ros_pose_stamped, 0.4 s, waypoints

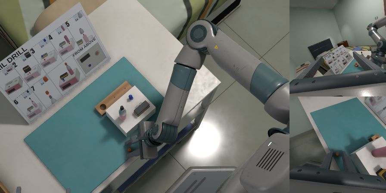R 461 104 30, 31 37 -88, 76 -65 0, 37. L 489 414 388, 70 -71 -7, -70 -68 -21, 128. Camera 178 327 1721, 22 -23 -95, -72 -70 1
right_pose: {position: {x: 0.4610, y: 0.1039, z: 0.0299}, orientation: {x: -0.879, y: -0.405, z: -0.227, w: 0.105}}
right_gripper: {position: 0.0368}
left_pose: {position: {x: 0.4894, y: 0.4140, z: 0.3883}, orientation: {x: 0.642, y: -0.351, z: 0.653, w: 0.194}}
left_gripper: {position: 0.1280}

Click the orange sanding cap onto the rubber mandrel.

right_pose: {position: {x: 0.4601, y: 0.1038, z: 0.0290}, orientation: {x: -0.880, y: -0.406, z: -0.225, w: 0.105}}
right_gripper: {position: 0.0000}
left_pose: {position: {x: 0.4894, y: 0.4140, z: 0.3883}, orientation: {x: 0.642, y: -0.351, z: 0.654, w: 0.193}}
